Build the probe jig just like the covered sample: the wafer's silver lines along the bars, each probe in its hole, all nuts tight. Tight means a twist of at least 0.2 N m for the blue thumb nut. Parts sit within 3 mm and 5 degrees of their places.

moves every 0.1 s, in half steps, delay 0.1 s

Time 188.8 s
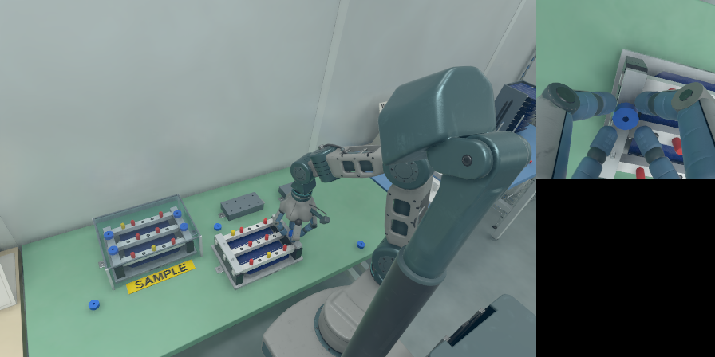C540 R541708432499600500401499489033t500474657i526500657m500527658r474500657e587602394

R500500498502376500500
R500500500500376498500e500504498
R500502500500378498500
R500502500500378500500
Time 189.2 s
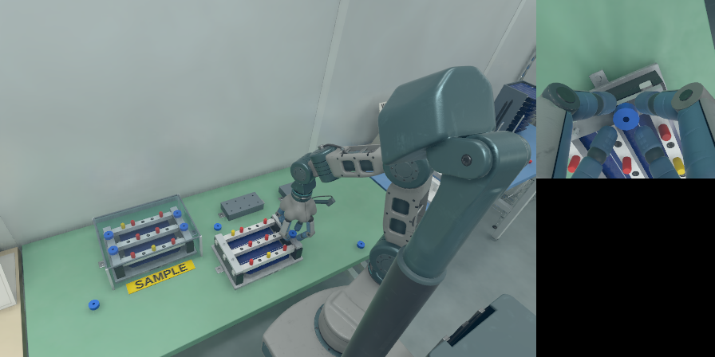C540 R541708432500600500456500410033t500474657i526500657m500527658r474500657e587603394

R500500500500376502500
R500500500500378500500
R500500498502386500500
R500500500500428500500
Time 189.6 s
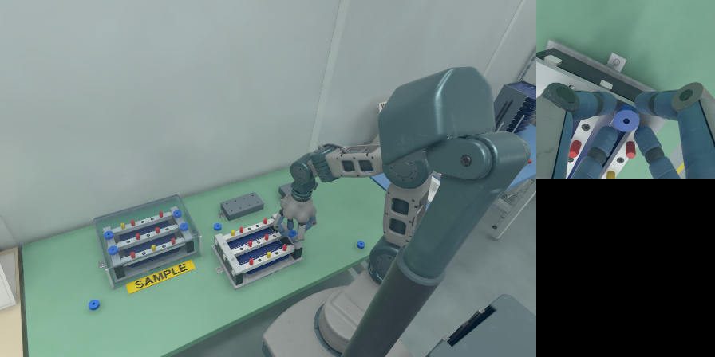C540 R541708432500600500542500409033t500474657i526500657m500527658r474500657e587602394

R500500500500472500500
hold
R500500500
hold
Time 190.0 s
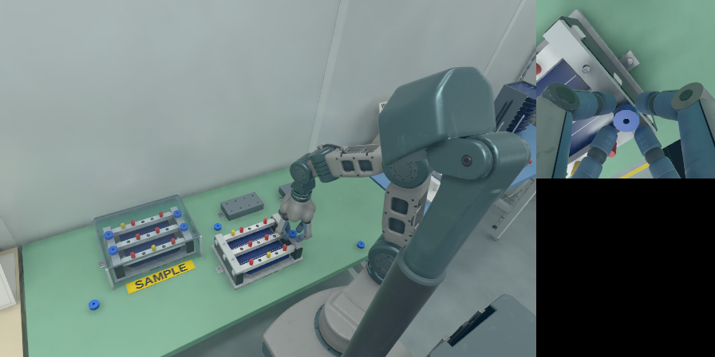C540 R541708432500600500561500421033t500474657i526500657m500527658r474500657e587602395

Rt500505500i490500500m500495500r509500500
hold
Rt500505500i495500500m500495500r504500500
Rt500505500i500500499m500494500r499500500
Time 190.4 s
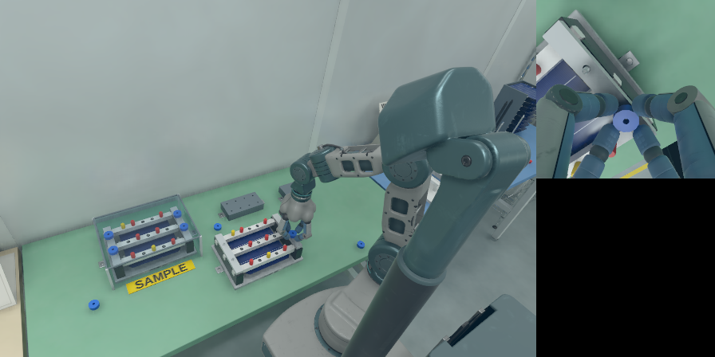C540 R541708432500600500561500421027t500478657i521500658m500523658r478500658e587602394

Rt500501500i497500499m500498499r502500499
Rt500507496i484500493m500487493r515500493
Rt500515492i473500486m500475486r527500486
Rt500521488i466500479m500468480r534500479
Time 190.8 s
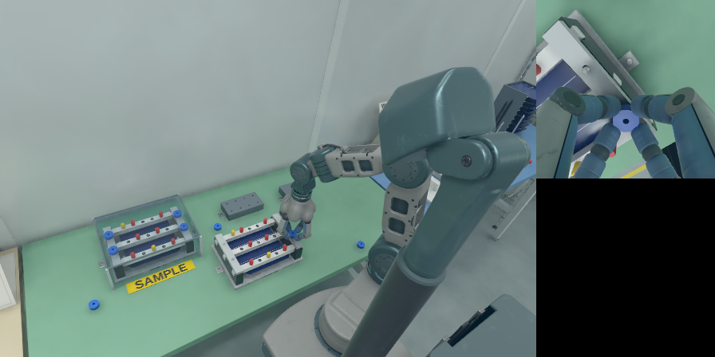C540 R541708432500600500561500421022t500480657i520500658m500521657r480500657e587602394

R500498500500528500500
R500498500500574500500t500519489i467500479
R500498500500610500500
R500498500500622500500
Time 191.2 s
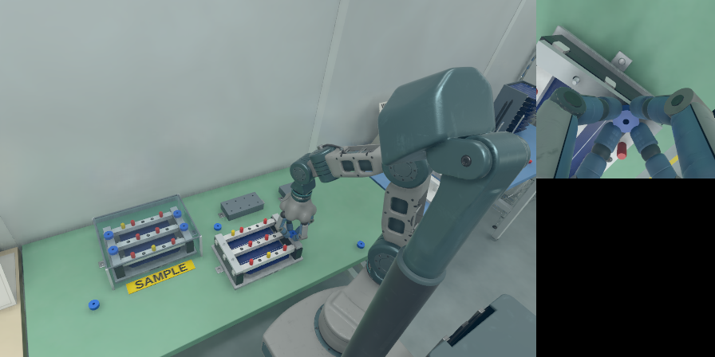C540 R541708432500600500520500402020t500482656i519500658m500520657r481500657e587602395

R498498500500624500500e501504496
R498498500500624500500
R498498500502624500500
R498498500500622500500
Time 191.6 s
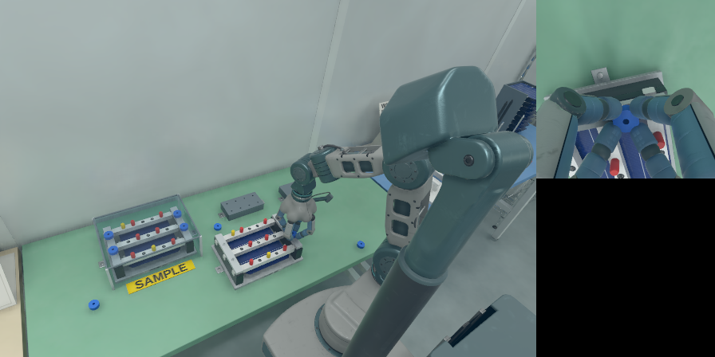C540 R541708432500600500435500424020t500482656i519500658m500520657r481500657e587602394

R498498500500622502500
R498498500500624502500
R498498500500624500500
R498498502500624500500e500508496
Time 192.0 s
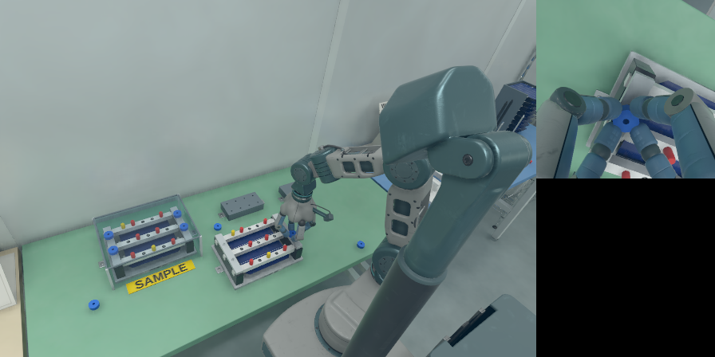C540 R541708432500600500400500503020t500481656i519500658m500520657r481500657e587602394

R498498502500624500500
R498498502500624500500
R498498502500622500500
R498498502500622500500
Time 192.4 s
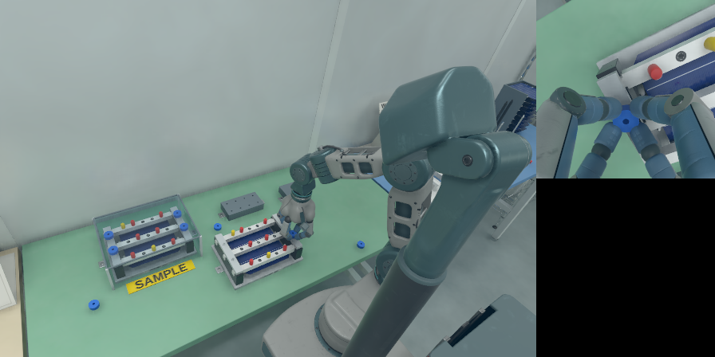C540 R541708432501600500440500580019t500481656i519500658m500520657r481500657e587603393

R498498502500624500500
R498498502500624500500
R498498502502624500500
R500498502502624500500e503506492
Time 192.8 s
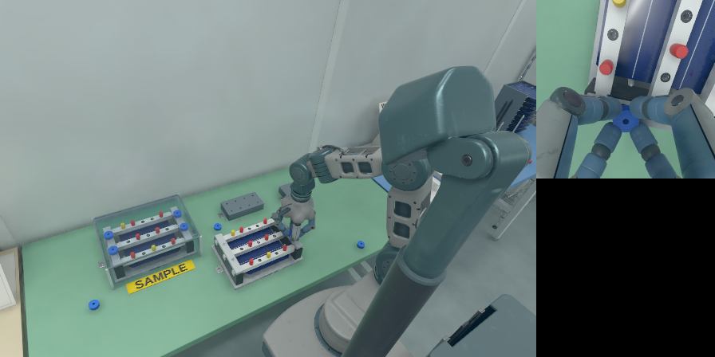C540 R541708432501600500514500599019t500481656i519500658m500520657r481500657e587603394

R500496502500624500500
R500496502500624502500
R500498502500624500500
R500496502502624500500
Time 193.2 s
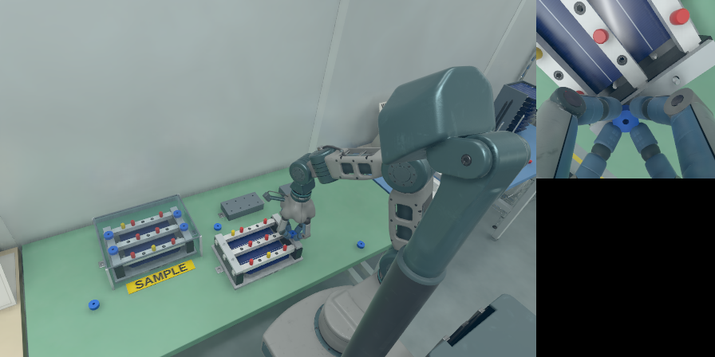C540 R541708432500600499591500540019t500482656i519500658m500520657r481500657e587604393

R500496502500622500500
R500496502500622500500
R500496500500598500500
R500496500502550500500
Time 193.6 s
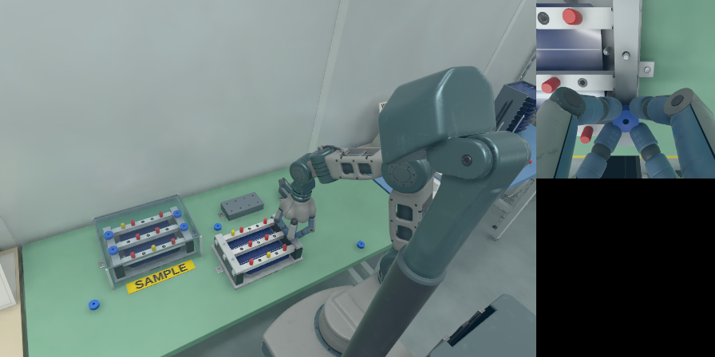C540 R541708432500600499594499466019t500482656i519500658m500520657r481500657e587604393

Re503504492
R500496500500500500500
hold
hold
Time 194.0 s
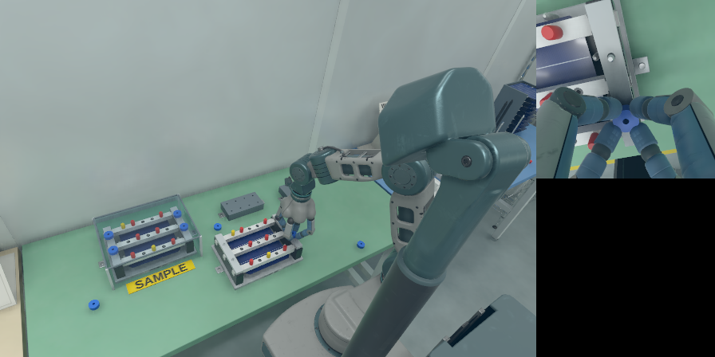C540 R541708432500600500589500455019t500482656i519500658m500520657r481500657e587605392

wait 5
Rt500509496i482500491m500484492r517500492
R500494500500492500500t500499500i499500500m500499500r499500500
R500496500500450500500t500498500i502500500m500502500r498500500
R500496500500406500500t500496499i504500499m500504499r496500499
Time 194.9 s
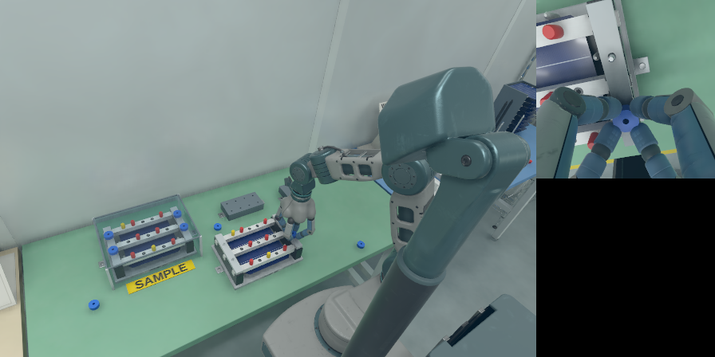C540 R541708432500600500590500457022t500481657i520500658m500521658r480500658e587605392

R500498500500382500500i504500499m500503499r497500499
R500500500500376500500t500497500
R500500500500376500500i504500500r498500500
R500500500500376500500t500498501m500501500
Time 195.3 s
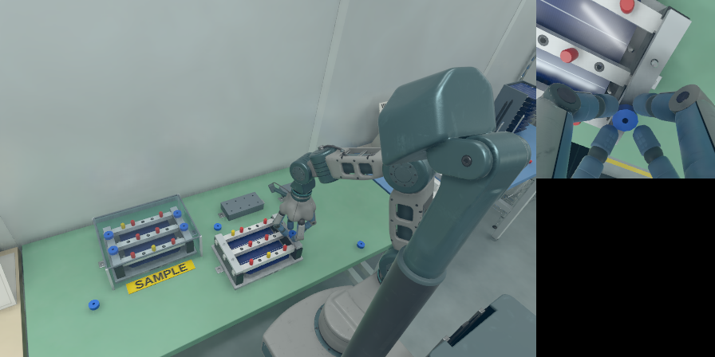C540 R541708432500600500591500542030t500476656i524500657m500525657r475500657e587604393

R502500500500378500500t500498501
R500500500500378498500r499500500
R500500500500376498500e498502498
R500500498500376500500
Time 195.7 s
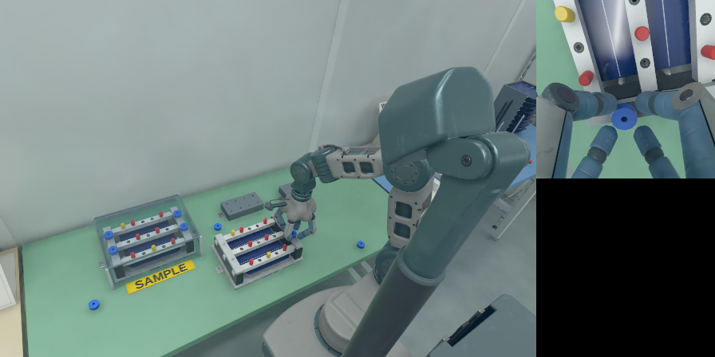C540 R541708432500600500523500597032t500474657i527500657m500526657r474500657e587603393

R502500498500376500500
R500500500500378500500
R498500502500378500500
R500500500500376498500
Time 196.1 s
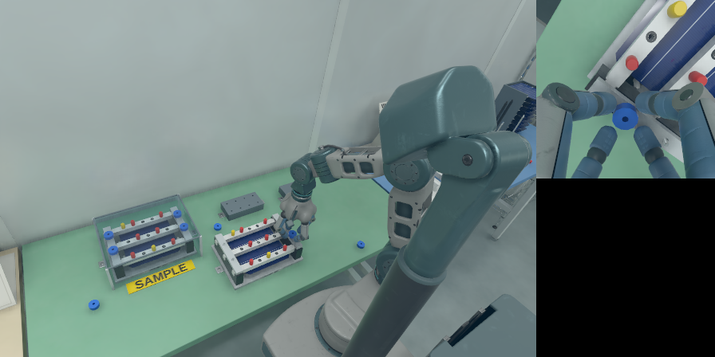C540 R541708432500600500448500585032t500474657i527500657m500526657r474500657e587603393

R500500500500376498500
R498500500500378500500
R500500500500378500500
R500500500500376500500
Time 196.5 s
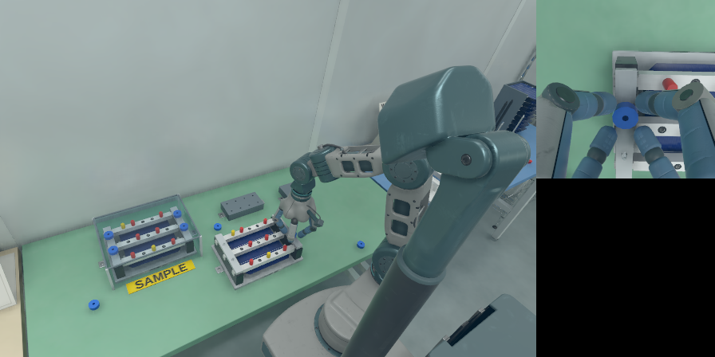C540 R541708432500600500401500512032t500474657i527500657m500526657r474500657e587602394

R500500500500376500500
R500500500500376500500e501504496
R500500500502378500500
R502502498502378500500
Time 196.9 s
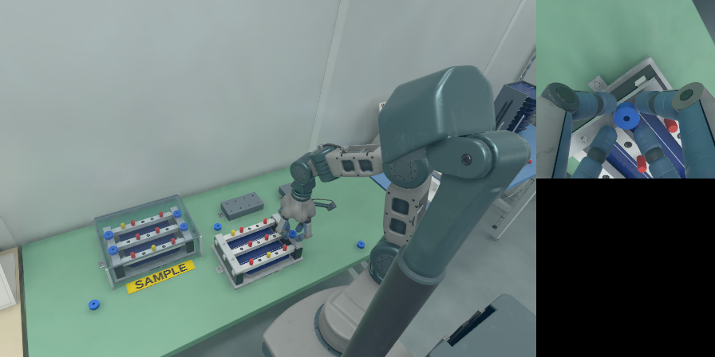C540 R541708432500600500429499430032t500474657i527500657m500526657r474500657e587602394

R498502500500376500500
R500500500500376500500
R500498500500378500500
R500500500500386500500
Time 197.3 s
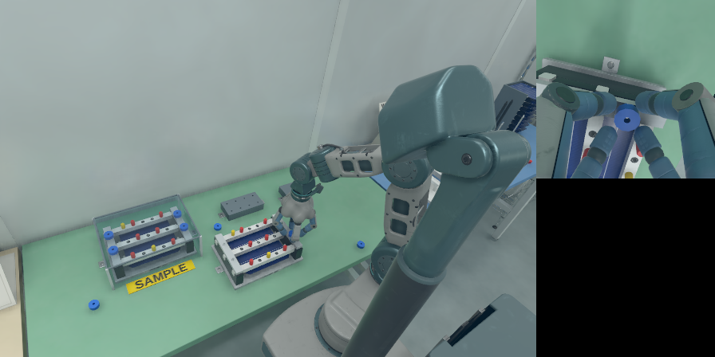C540 R541708432500600500511500401032t500474657i527500657m500526657r474500657e587602394

R500502500500426500500
hold
hold
hold
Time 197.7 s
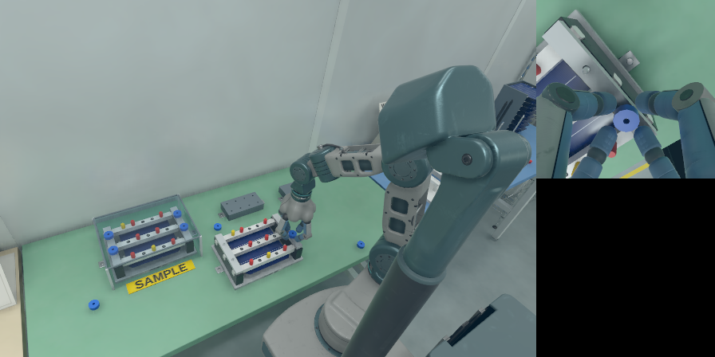C540 R541708432500600500561500421032t500474657i527500657m500526657r474500657e586602395

hold
hold
hold
R500502500
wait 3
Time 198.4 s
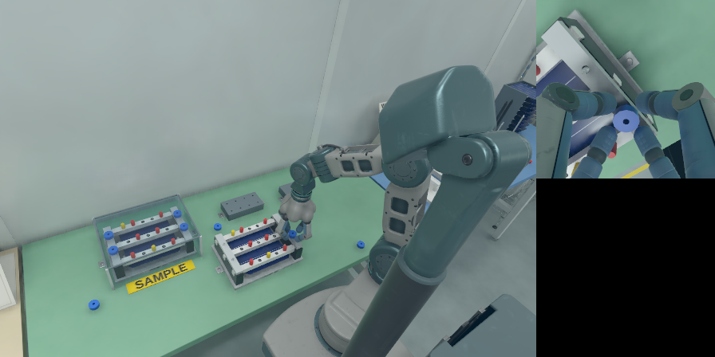C540 R541708432500600500561500420032t500474657i527500657m500526657r474500657e586602395

Rt500509500i490500500m500491500r510500500
Rt500504498i492500497m500493497r508500497
Rt500503500i496500500m500497500r503500500
Rt500502500i497500499m500497499r503500499
Rt500510496i485500493m500485493r516500493
Rt500518491i473500485m500473485r528500485
